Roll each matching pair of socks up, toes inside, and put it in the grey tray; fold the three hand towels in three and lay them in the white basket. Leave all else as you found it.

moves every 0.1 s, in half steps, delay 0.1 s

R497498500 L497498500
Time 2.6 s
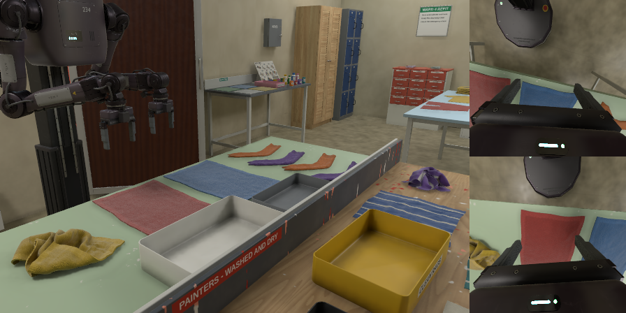C518 R393595559500600500551500586110e304559565 L416602637500600500551500586110e335550678

B501502499
B503507496
B506513492
B509520488
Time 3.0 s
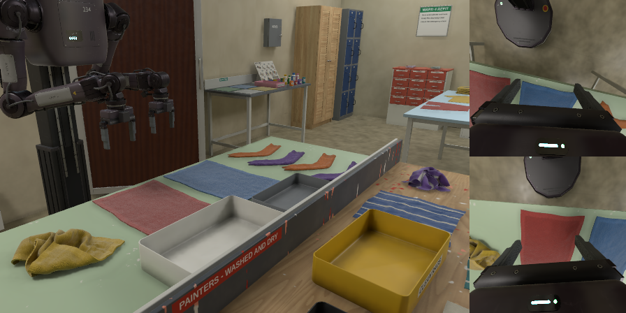C518 R393595559500600500551500586110e305559566 L417602637500600500551500586110e336550679

R504500505 B511527484
R504500505 L504502505 B514533481
B517538478
B520543475
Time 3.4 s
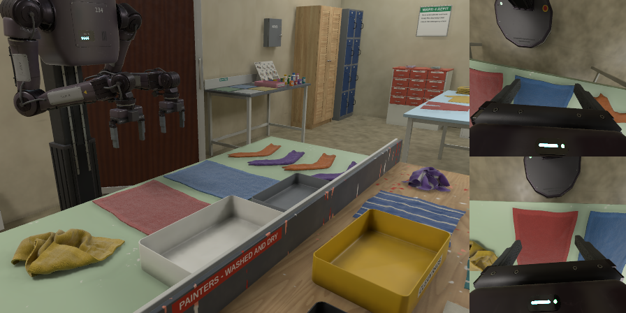C518 R401595564500600500556500583110e312559574 L429602641500600500556500583110e349550685

B521548471
B523551469
B525555467
B527558466
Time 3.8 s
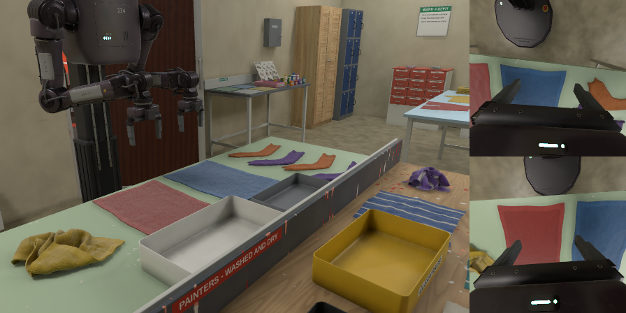C518 R416595571500600500563500578110e327559588 L450602644500600500563500578110e373550696

B527560464
B528561463
B528562463
B529562463
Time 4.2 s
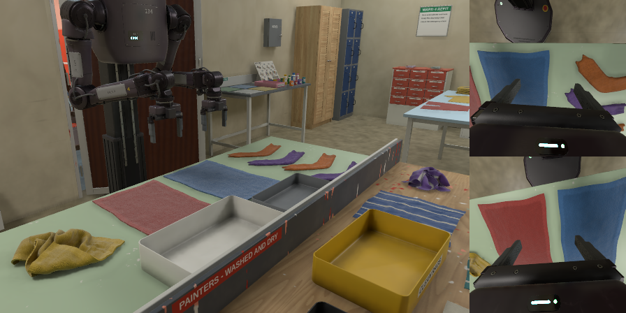C518 R434595577500600500571500570110e347559604 L477602647500600500571500570110e405550706

B528561463
B527559464
B526557466
B525555467
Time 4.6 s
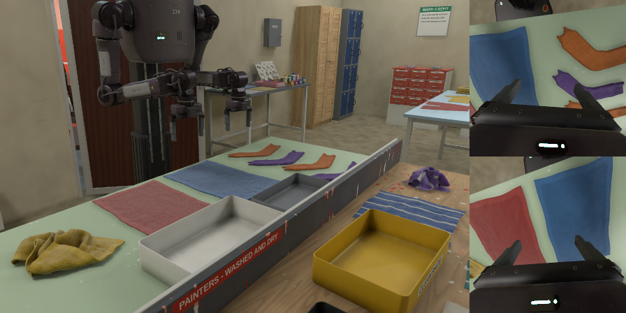C518 R453595581500600500579500562110e370559618 L503602646500600500579500562110e439550712

B524552469
B522548472
B519543475
B517538477
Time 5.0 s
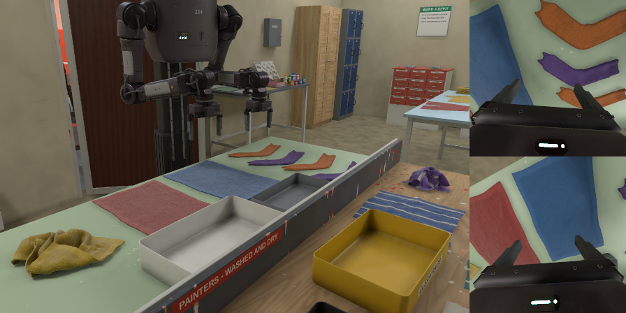C518 R469595583500600500584500554110e390559627 L525602642500600500584500554110e468550715

B514532480
B512527484
B509520488
B506514492
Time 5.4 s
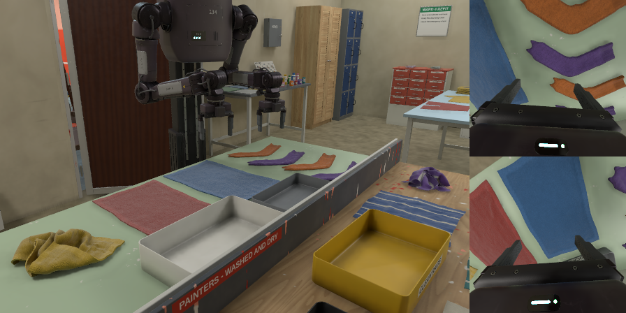C518 R479595583500600500587500549110e404559633 L538602639500600500587500549110e487550716

B503507496
hold
hold
hold
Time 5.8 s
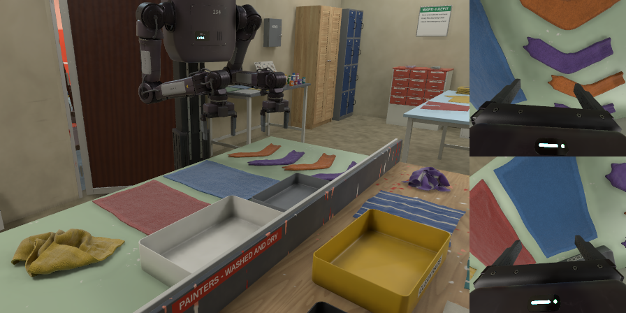C518 R481595583500600500588500548110e407559634 L540602639500600500587500548110e492550715

hold
hold
hold
hold
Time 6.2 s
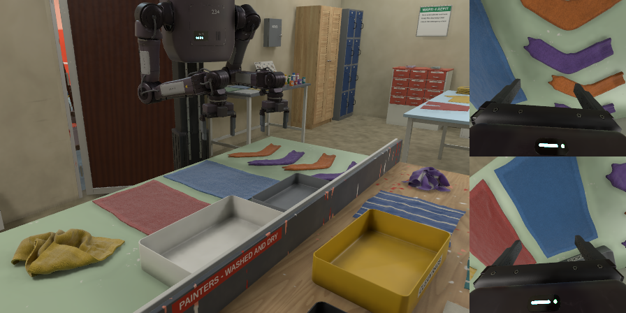C518 R480595583500600500588500548110e407559633 L540602639500600500587500549110e491550715

Le487500491
L496498502500500500460
L501502498497500498460e487500491
L510508493492500494460e488498496
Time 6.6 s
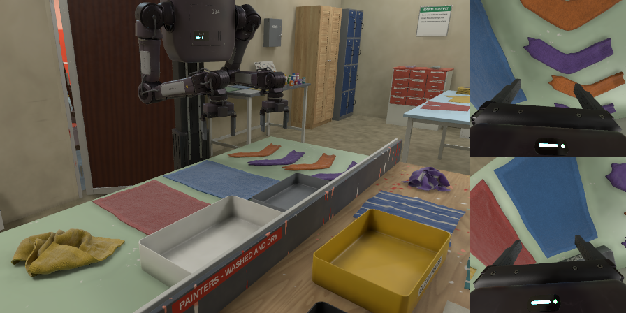C518 R480595583500600500588500548110e407559633 L540602639500600500587500548110e490550714

L519518487484500491500e486494502
L526526482477500488460
L524528480472500484472
L522528484470500483500
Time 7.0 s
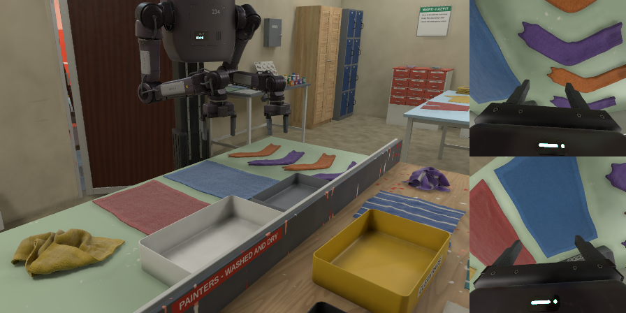C518 R481595583500600500588500548110e407559633 L545607635508599486587500549070e486549714

L516530495477498488500
L510532507486492492500e496490519
L512534528494488495500e500490520
L520536554500486500500e490490510
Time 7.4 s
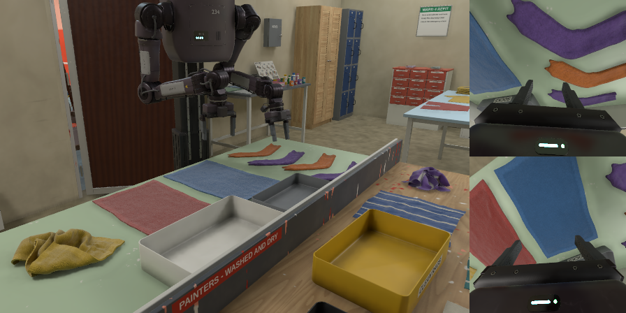C518 R480595583500600500588500548110e407559633 L548614635516595473586500552060e482546717

L526536576503484502500e490490507
L532538592505482504500e495490511
L533536601505482504500e502490518
L531532604505482504500e501492516
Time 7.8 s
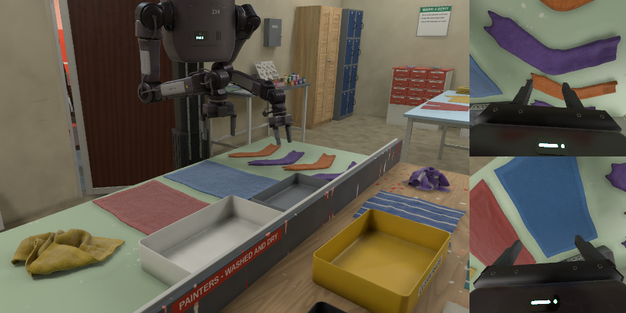C518 R481595583500600500588500548110e407559633 L555622652518596477578500562060e480543719

L524526599504482505500
L519522590503482507500
L511520584502484511500
L501518584503484517500
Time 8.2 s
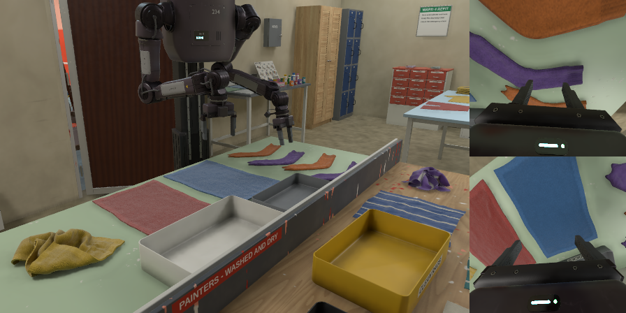C518 R481595583500600500588500548110e407559633 L560628673516597482569502572060e480542721

L492516586503482517500
L485514588502482518500
L479512591502482518500
L474510590502482518500
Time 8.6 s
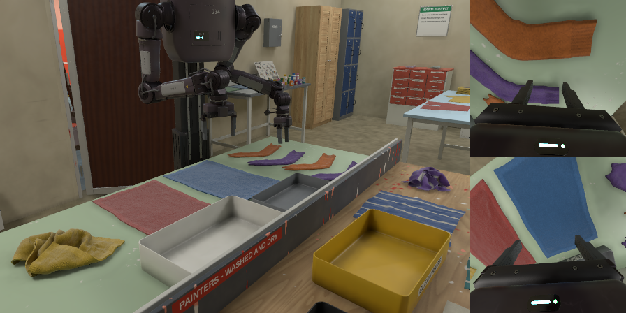C518 R481595583500600500588500548110e408559633 L559632692505599484558510581060e482544720

L469508587500484517500
L471504578501486516500
L474502560502490511500
L482500539500492507500
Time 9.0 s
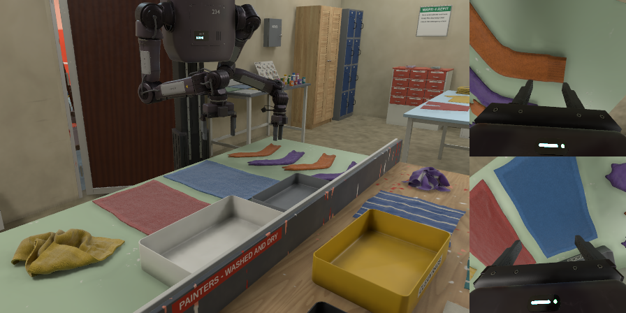C518 R481595584500600500588500548110e408559633 L553634710494599484546516587060e485542724

L489500522
hold
L497498500502500501500
L498498499
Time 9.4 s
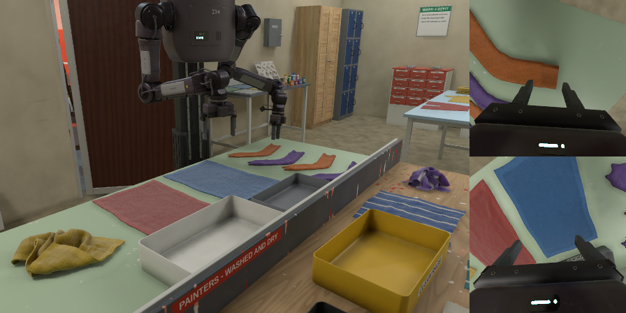C518 R481595583500600500588500548110e408559633 L551634714492598484543518588060e485541726

hold
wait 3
L494498501
hold
hold
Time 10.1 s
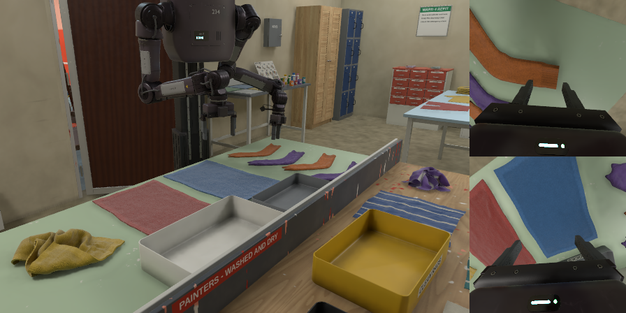C518 R481595583500600500588500548110e408559633 L551634714492598484543518588060e485541726

L498504499501500498500
L497510498
L497518498504500498500
L497524498505500496500
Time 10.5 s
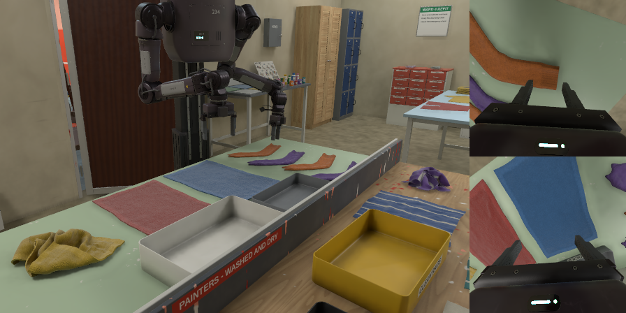C518 R481595583500600500588500548110e408559633 L551635714492599485543517588060e485542725

L494528498505500496500
L494530498505500496500
L497528498505500496500
L497524498505500496500
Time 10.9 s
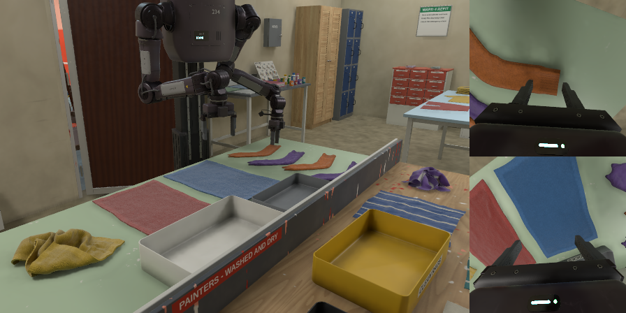C518 R481595583500600500588500548110e408559633 L550641713495599489544512589060e484542724

L496516499504500498500
L496510499
L496510499500500500500
hold
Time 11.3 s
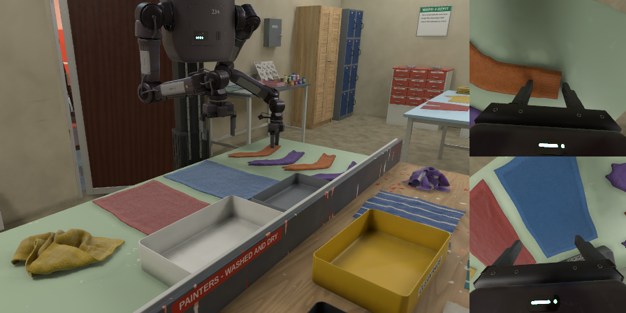C518 R480595583500600500588500548110e408559633 L550644713497600492544508589059e483542723

L496508499
hold
L496508499497500500497
hold
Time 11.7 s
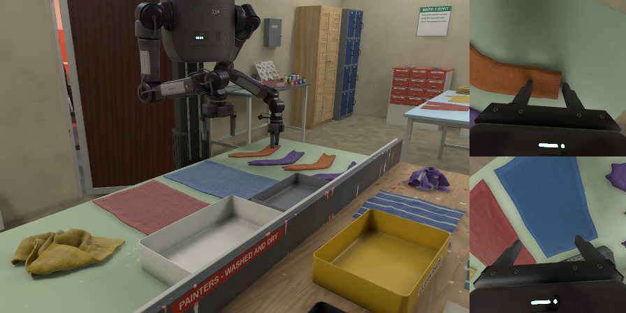C518 R480595583500600500588500548110e407559633 L550644713497600493544507589059e482542723

hold
hold
L494506498495500504497
hold
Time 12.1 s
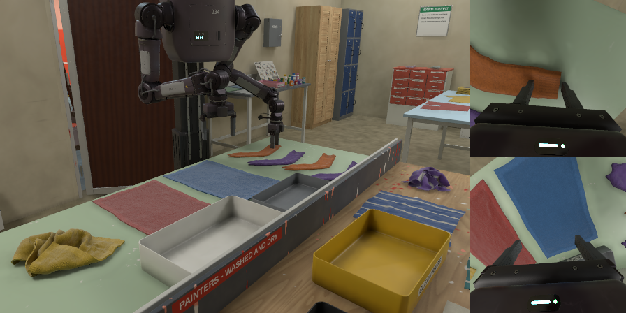C518 R480595583500600500588500548110e408559633 L550644713498600494544506589057e482541724

L494508495496500502497
hold
L492506494496500502497
hold
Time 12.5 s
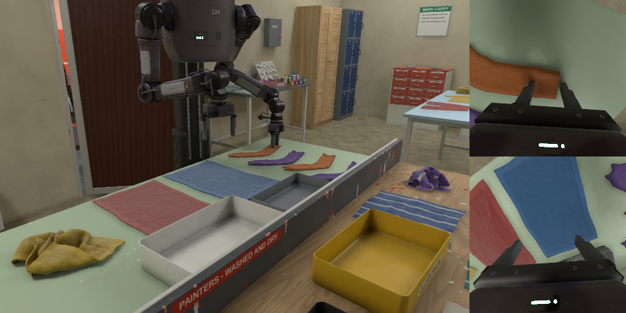C518 R481595583500600500588500548110e408559633 L550644713498600494544507590052e482542724

L493506493496500502497
hold
L491506491496500502497
hold
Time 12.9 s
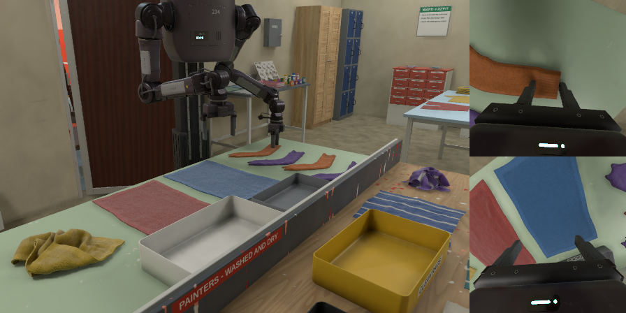C518 R481595584500600500588500548110e408559633 L550644714498600494544506590048e482542724

L491506491496500502497
hold
L491506491495500504497
hold
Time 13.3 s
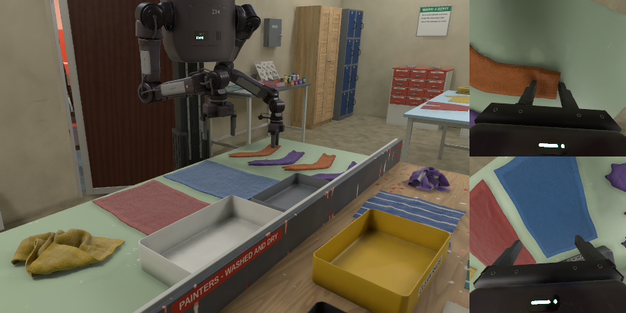C518 R481595584500600500588500548110e408559633 L550645714498600494544506590045e482541724

L491506491496500502497
hold
L491506491496502502497
hold
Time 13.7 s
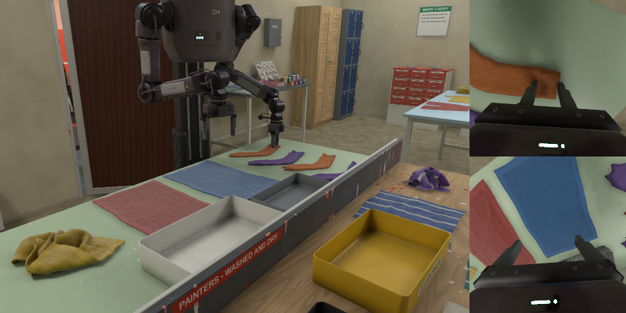C518 R481595584500600500588500548110e408559633 L550645714498600494544506590041e482542724

L493506490495500504497
hold
L493506490496500502497
hold
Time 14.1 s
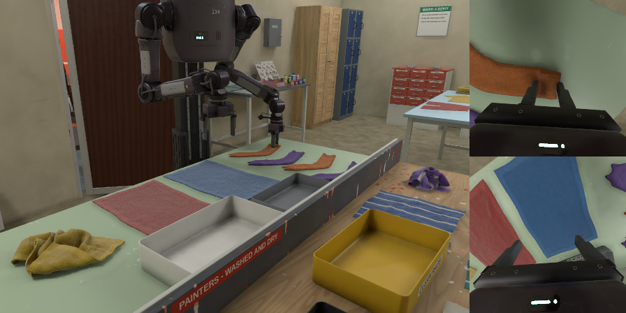C518 R481595584500600500588500548110e408559633 L550645714497600494544507590038e483542724

L491506491496500502497
hold
L491506491496502502497
hold
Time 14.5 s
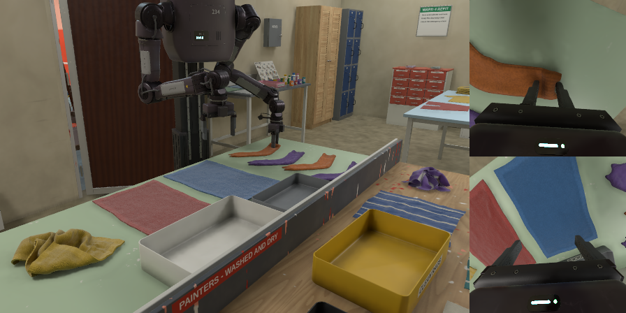C518 R481595584500600500588500548110e408559633 L550645714497600494544506590035e482542724

L493506490496500502497
hold
L494506491496500502497
hold
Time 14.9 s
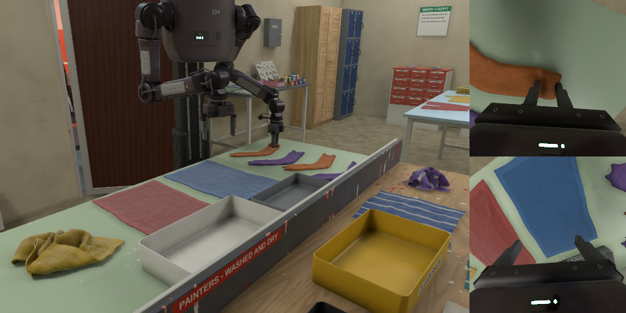C518 R481595584500600500588500548110e408559633 L550645714498600494544506590031e482542724

L493506493496500502497
hold
L493506493496502502497
hold
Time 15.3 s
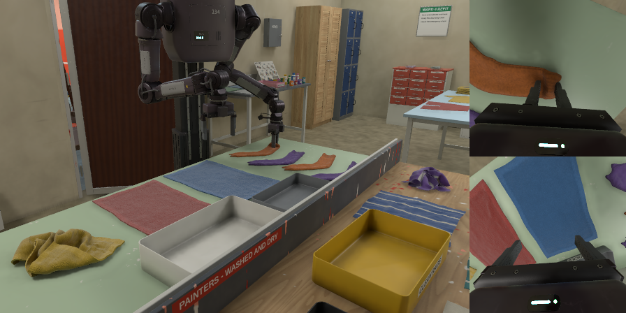C518 R481595584500600500588500548110e408559633 L550645714497600494544506590028e482542724

L494506491496500502497
hold
L493506493496500502497
hold
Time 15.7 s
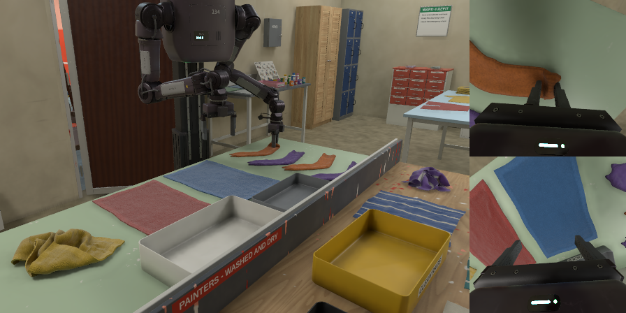C518 R481595584500600500588500548110e408559633 L550645714497600494544507590025e483542724

L493506493496500502497
hold
L493506493497500500497
hold
